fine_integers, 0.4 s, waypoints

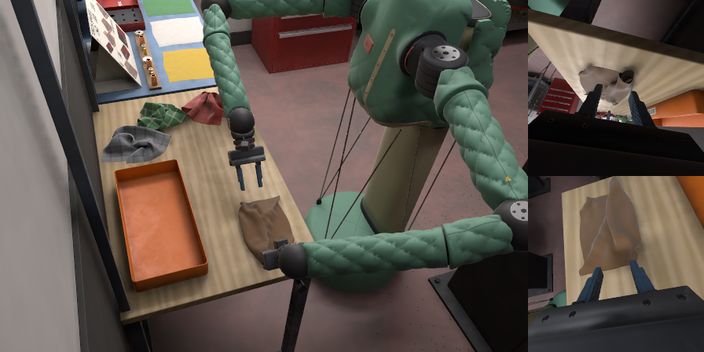R 638 212 913, 0 65 -76, 100 0 0, 48. L 653 486 918, 0 -65 -76, 100 0 0, 48. Base. Camera 966 1176 2011, -25 -65 -72, -95 31 5
63780,21183,91348,-18150,-18107,-6721,4829,65288,48638,91800,18150,18129,-6685,4752,0,0,0

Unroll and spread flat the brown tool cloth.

59161,23833,90821,-21105,-21116,-2330,4828,61604,45037,91256,21061,21182,-2254,4752,0,5,7
